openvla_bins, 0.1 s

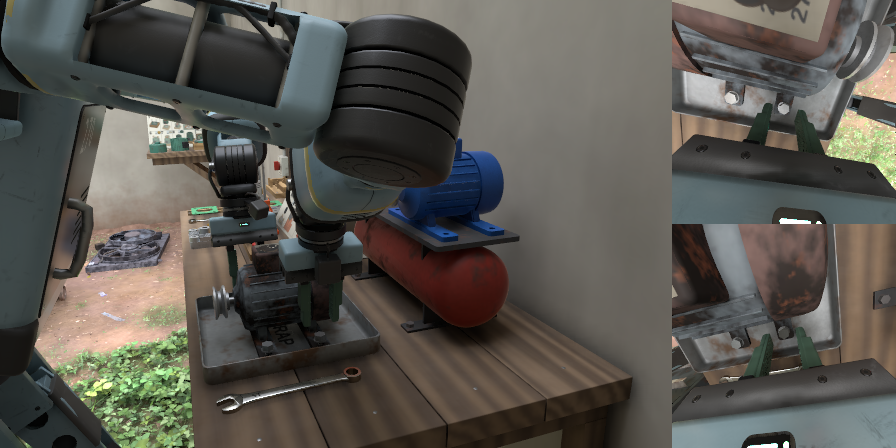R -24 135 723, -2 91 40, 95 -11 30, 33. L -154 104 855, 9 99 10, -95 11 -30, 33. Base. Camera 378, -2 -97 -26

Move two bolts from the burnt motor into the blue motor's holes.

128 131 129 128 134 128 76 128 130 129 128 121 126 76 128 128 128
